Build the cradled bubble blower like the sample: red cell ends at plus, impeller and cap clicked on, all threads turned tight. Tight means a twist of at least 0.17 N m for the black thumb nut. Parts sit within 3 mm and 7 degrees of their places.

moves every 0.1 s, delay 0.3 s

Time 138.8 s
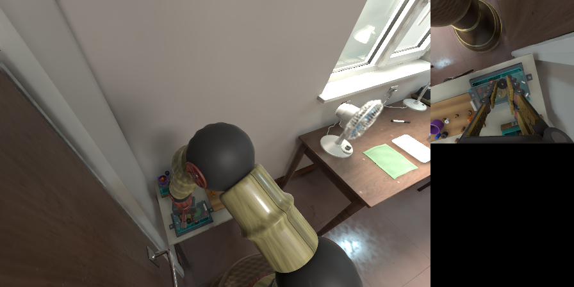C547 R470719332500600500400500508022e505557296

R500499498500555500500
R500499498500555500500
R500499499500555500500
R500499499500554500500
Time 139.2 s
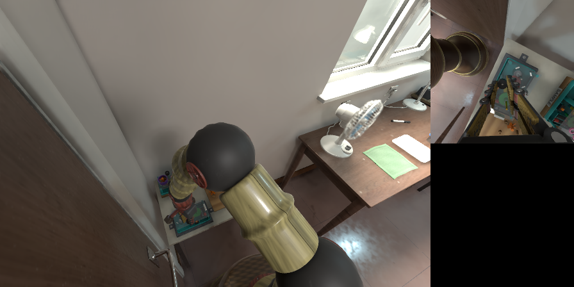C547 R470719332500600500428500570022e505557296

R500499499500554500500
R500499499501555500500
R501499499501551500500
R501499499501533500500
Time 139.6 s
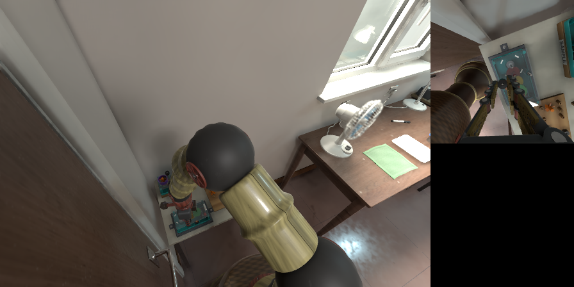C547 R470719332500600499509501600022e505557297

R501499499500513500500
hold
hold
R501499499501500500510
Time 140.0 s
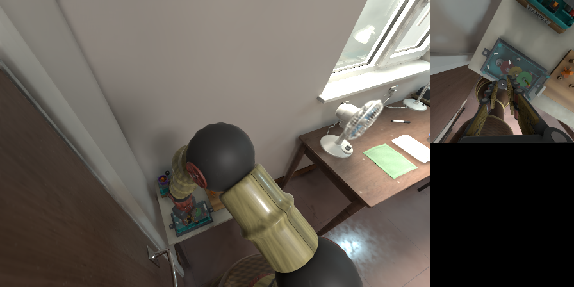C547 R470719332500600500555500584022e505557297

hold
hold
hold
hold
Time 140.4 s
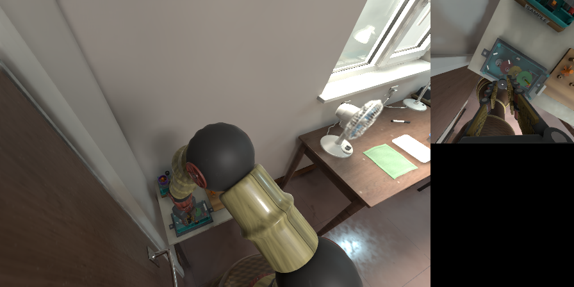C547 R470719332500600500556500583022e505557297

hold
R501497499500496500500
R501497499500478500500
R501498500500458500500
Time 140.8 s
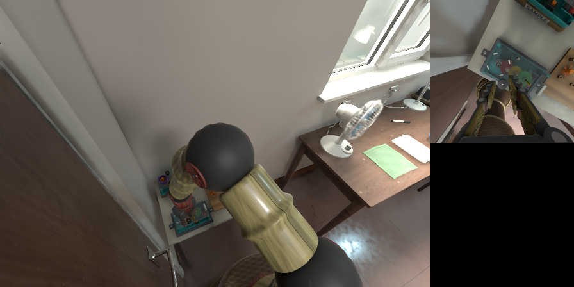C547 R470719332500600500555500583032e505557297

R501499500500447500500
R501498500499445500500
R501498499499445500500
R501498499500446501500
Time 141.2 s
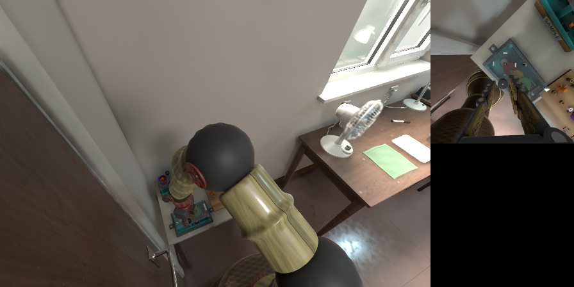C547 R470719332500600500518500598032e505557297

R501499499500446501500
R501498500500445500500
R502498499500445500500
R501498499499445500500
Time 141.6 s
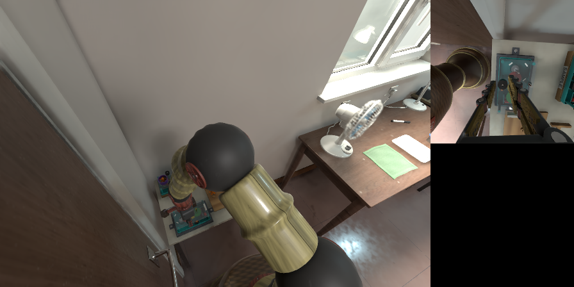C547 R470719332500600500443500582032e505557297

R501499499499445500500
R501499500500446500500
R501498500500446500500
R501498499500445500500
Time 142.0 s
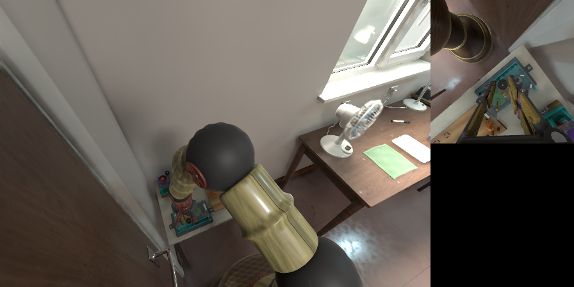C547 R470719332500600500401500516032e505557297

R501498499500445501500
R501499499500445501500
R501498500500445500500
R501498500500446500500
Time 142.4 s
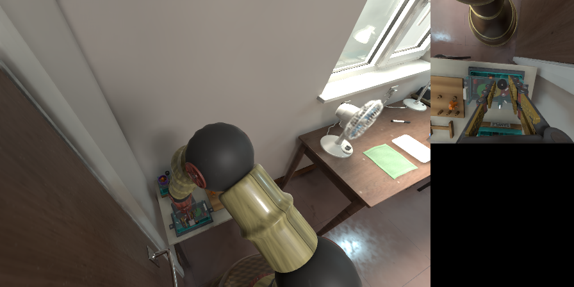C547 R470719332500600500419500441032e505557297

R501498499500446500500
R501499499500445500500
R501499499500445500500
R501498499500445500500
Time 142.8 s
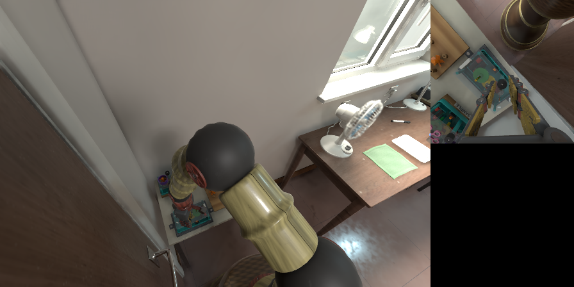C547 R470719332500600500495500400032e505557297

R501498499500446500500
R501498499500446500500
R501499499500445500500
R501498499500449500481
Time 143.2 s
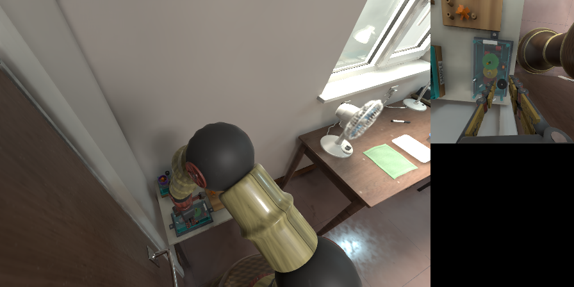C547 R470719332500600500560500420032e505557297

R501498499500467500500
hold
hold
hold
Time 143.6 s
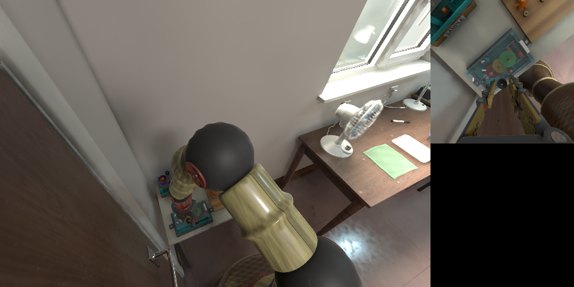C547 R470719332500600500599500485032e505557297

hold
hold
hold
hold
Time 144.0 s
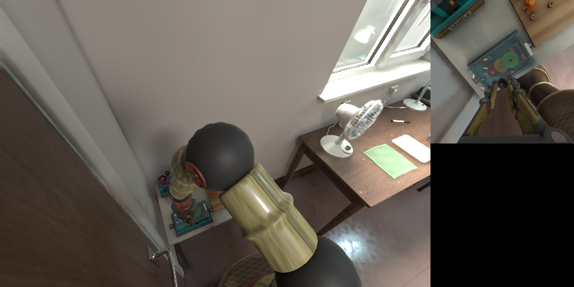C547 R470719332500600500599500486022e505557297

hold
R501499500500503500500
R501499500500522500500
R501499500500542500500
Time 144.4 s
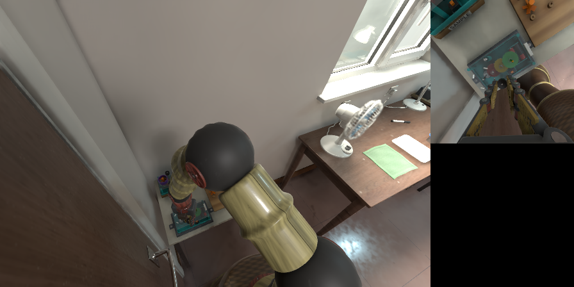C547 R470719332500600500599500486022e505557297

R501499499500552500500
R502499499500554500500
R502499499500554500500
R502499499500554500500
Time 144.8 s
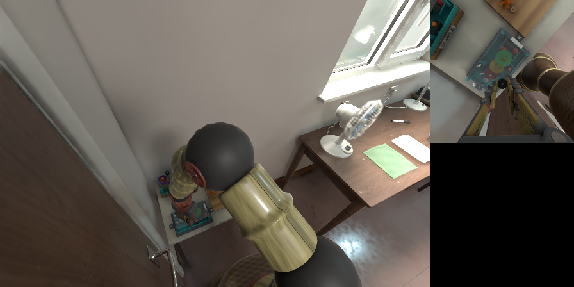C547 R470719332500600500586500449022e505557297

R501499499500554500500
R502499499501554500500
R502499499501555500500
R502499498500555500500
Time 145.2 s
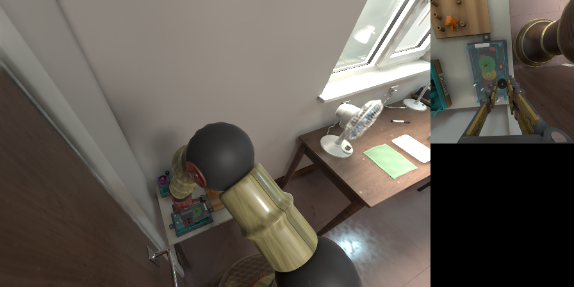C547 R470719332500600500525500403022e505557297

R501499499500554499500
R501499498500554499500
R501499498500554500500
R502499498500554500500
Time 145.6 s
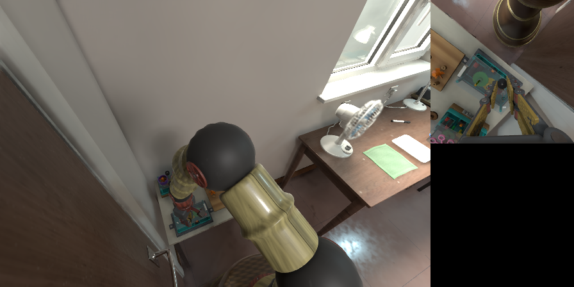C547 R470719333500600500440500420022e505557297

R502499498500554499500
R501499498500555499500
R501499498500555499500
R501499498500554499500
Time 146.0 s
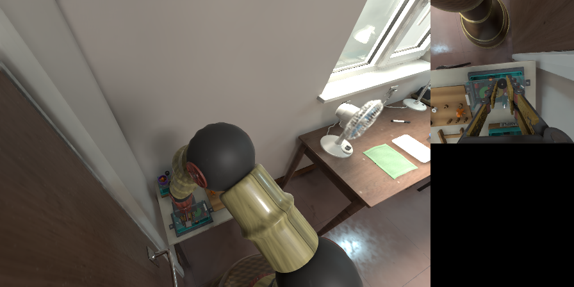C547 R470719332500600500401500485022e505557297

R501499498500554499500
R501499497500553500500
R501499497500546500500
R501499498500538500500
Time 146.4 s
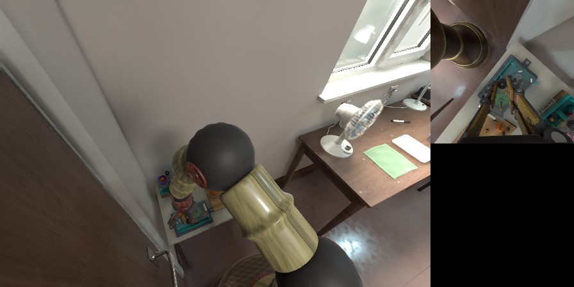C547 R470719332500600500414500552022e505557297

R500499498500533500500
R500499498500530500500
R500499498500529500500
R500499499500527500500
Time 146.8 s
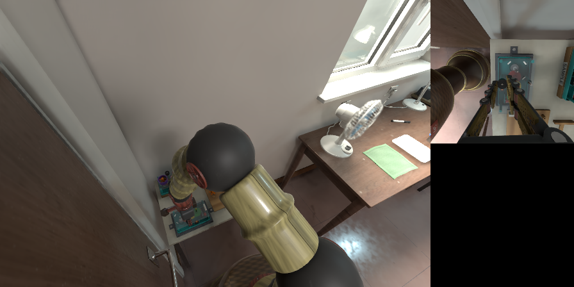C547 R470719332500600500466500594022e505557296

R501499499500523500500
R501499499500519500500
R501499499500515500500
R501499499500512500500
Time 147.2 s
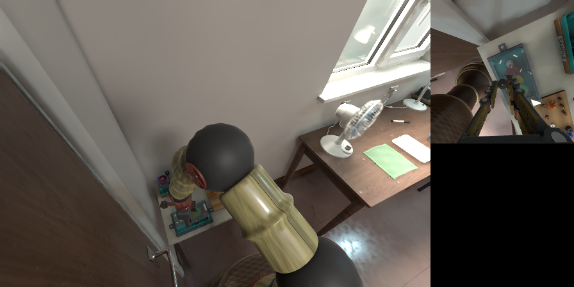C547 R470719332500600500499500600022e505557297

hold
R502498499500503500500
hold
hold
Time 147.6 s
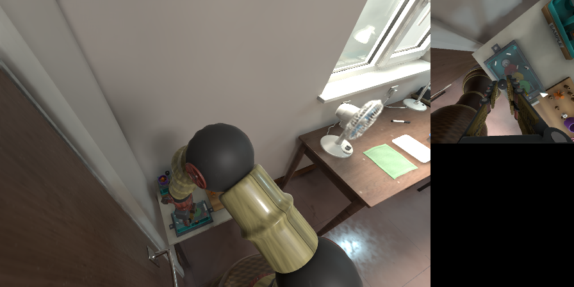C547 R470719332500600500519500598022e505557297

R502498498500508500500
R502498498500516500500
R502499498499519500500
R502499499499518500500
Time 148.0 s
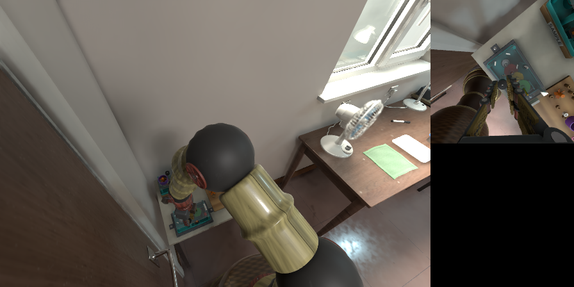C547 R470719332500600500520500598022e505557296

R502499499500516500500
R502499498500513500500
R502499498500510500500
R502499498499508500500
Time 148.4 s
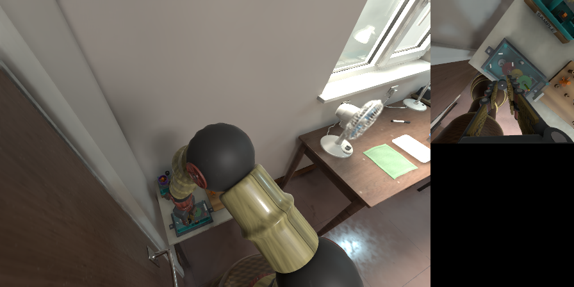C547 R470719332500600500545500589022e505557296

R501499498499506500500
hold
hold
R502499498500501500510
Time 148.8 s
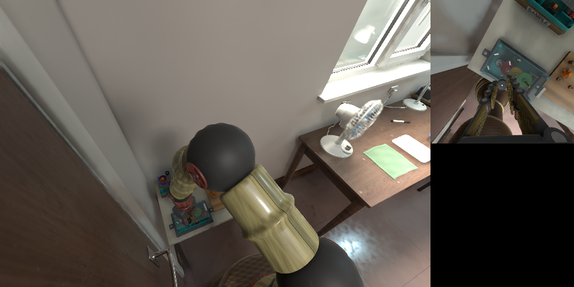C547 R470719332500600500554500584022e505557296

hold
hold
hold
hold
hold
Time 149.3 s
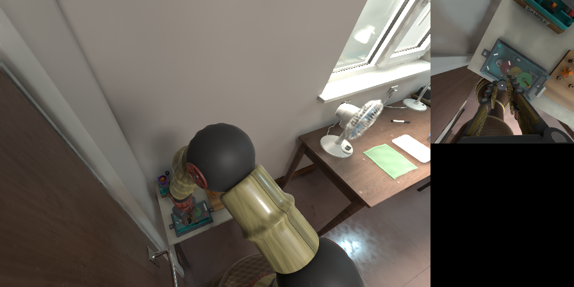C547 R470719332499600501554500584022e505557296

hold
hold
R501485501
R504473503500499500500
